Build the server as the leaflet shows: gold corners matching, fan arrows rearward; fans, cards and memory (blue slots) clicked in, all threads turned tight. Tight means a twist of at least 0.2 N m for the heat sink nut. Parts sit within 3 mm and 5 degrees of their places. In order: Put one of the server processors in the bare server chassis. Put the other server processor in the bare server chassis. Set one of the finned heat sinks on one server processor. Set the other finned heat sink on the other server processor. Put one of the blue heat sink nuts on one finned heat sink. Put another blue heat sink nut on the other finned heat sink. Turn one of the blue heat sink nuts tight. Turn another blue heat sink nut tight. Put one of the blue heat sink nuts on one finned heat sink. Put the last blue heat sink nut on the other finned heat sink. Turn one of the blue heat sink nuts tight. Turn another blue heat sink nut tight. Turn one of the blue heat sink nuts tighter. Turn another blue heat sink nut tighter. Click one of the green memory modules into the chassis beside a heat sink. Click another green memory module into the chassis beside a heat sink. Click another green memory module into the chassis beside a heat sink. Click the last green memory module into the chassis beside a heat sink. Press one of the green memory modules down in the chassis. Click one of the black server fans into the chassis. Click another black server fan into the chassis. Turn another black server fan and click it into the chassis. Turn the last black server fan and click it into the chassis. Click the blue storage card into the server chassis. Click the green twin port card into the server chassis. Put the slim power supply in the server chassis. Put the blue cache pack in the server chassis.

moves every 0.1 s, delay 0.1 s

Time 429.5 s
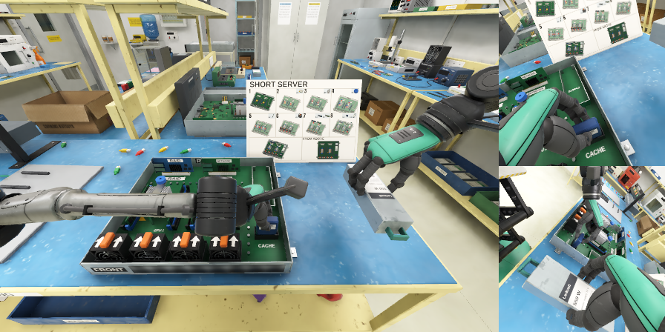C537 R569569322500600500400500502049t515514625i524577625m506577626r490543556l478542551e627532249 L512589314536593502504500400013t515468624i523440625m506440625r490457556l478458551e410549283

L500505499
hold
hold
hold
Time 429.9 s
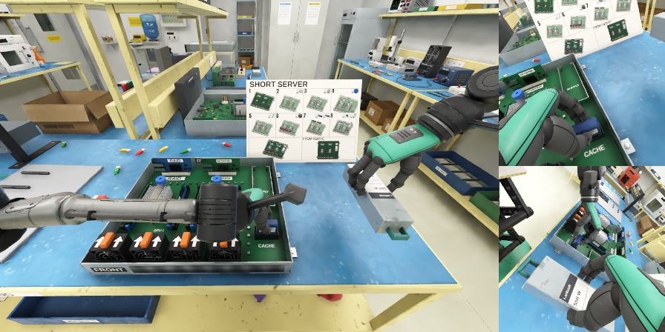C537 R569569322500600500400500502049t515514624i524577625m506578626r490543556l478542551e627532249 L512592314536593502504500400013t515468624i523440625m506440625r490457556l478458551e410550283

hold
R494497503500509500500 L500500500t502487496i499508497m500507497
R489497506500519500500 Lt501495499i500503499m500502499
R484498509500528500500 Lt500501500i500499500m500499500
R481498511500533499500 L499498499t500501500i500498500m500498500
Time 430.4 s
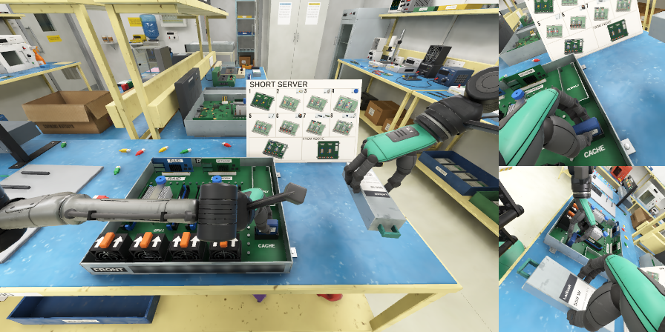C537 R567569323500600500401500515049t514514624i524577625m506578626r490543556l478542551e627532248 L513592314536593502504500400013t515469624i523440625m506440625r490457556l478458551e410550283

R479498512500535500500 L499490499t500502500i500498500m500498500
R479497513500536500500 L498479500t500502500i500498500m500498500
R480497513501536500500 L489467501500504502500t500503500i500497500m500497500e489480497
R480497513501536500500 L476463503500508504500i500496500m500496500r500501501l500501501
